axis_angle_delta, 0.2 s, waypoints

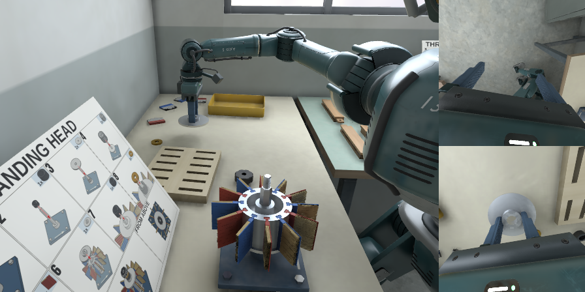R 440 -523 75, 0 -1 -100, 22 97 -1, 39. L -4 561 175, -1 0 -100, 84 -54 -1, 110. Base. Camera 472 428 449, -11 -88 -45, -99 12 0

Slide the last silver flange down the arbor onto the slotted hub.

right position: -1.3 4.6 4.8; rotation: 0.21 0.12 0.97 2.1; gripper: 2.5
left position: 0.0 0.0 0.0
base: 0.0 0.0 0.0
